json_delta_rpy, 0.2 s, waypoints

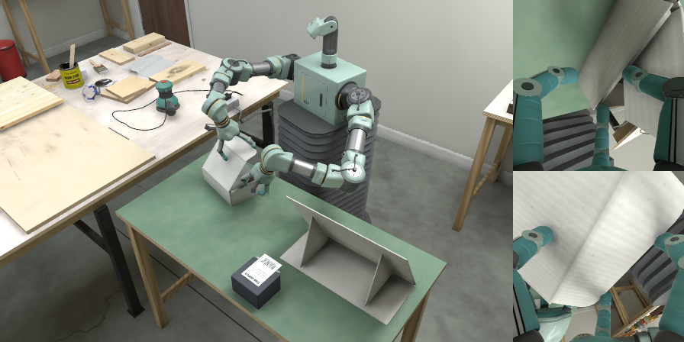R 501 2 181, -37 0 -93, -93 -1 37, 122, tips 0 -65 146, 56 45 145, -54 44 145. L 513 132 77, 2 -52 -85, 86 -42 28, 59, tips 0 40 146, 31 -18 146, -35 -12 145. Base. Camera 1279 1291 1236, -44 -65 -62, -81 58 -4

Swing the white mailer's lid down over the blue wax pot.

{"right": {"position": {"x": -0.7, "y": -2.1, "z": -29.2}, "rotation": {"roll": -0.3, "pitch": -7.7, "yaw": 0.0}, "grip": 0.75, "thumb": {"thumb_x": 0.0, "thumb_y": 2.6, "thumb_z": 1.6}, "index": {"index_x": -5.5, "index_y": -19.1, "index_z": 3.0}, "middle": {"middle_x": 0.5, "middle_y": -17.1, "middle_z": 2.0}}, "left": {"position": {"x": 1.2, "y": 1.4, "z": -15.8}, "rotation": {"roll": 1.6, "pitch": 1.6, "yaw": 0.5}, "grip": 0.30, "thumb": {"thumb_x": 0.0, "thumb_y": -5.1, "thumb_z": -0.1}, "index": {"index_x": -1.5, "index_y": 0.9, "index_z": 0.0}, "middle": {"middle_x": 5.4, "middle_y": -4.2, "middle_z": 1.0}}, "base": {"forward": 0.1, "left": 0.0, "turn_left": 0.0}}
